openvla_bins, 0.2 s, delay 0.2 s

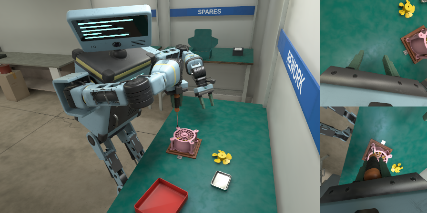R 88 -10 1087, 8 89 45, 95 -21 24, 30. L 290 -6 1262, 27 96 4, -89 27 -38, 55. Base. Camera 751, -6 -87 -49

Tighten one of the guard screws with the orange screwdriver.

127 128 129 134 206 169 0 128 128 128 128 128 128 128 128 128 128
